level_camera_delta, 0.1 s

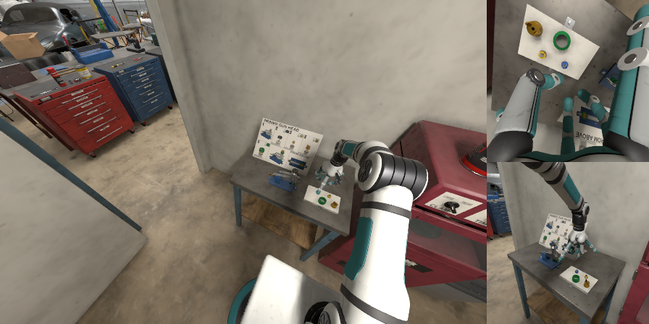R 469 765 548, -1 100 0, -56 0 83, 34, tips 0 -25 147, 113 -37 129, 15 21 147, -15 21 147, -111 -36 131. Base. Camera 922, 0 74 67, 100 0 0

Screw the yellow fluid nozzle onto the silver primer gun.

R543535483500493499499t500501500i500501500m499499500r500499500l498499498 B500500500
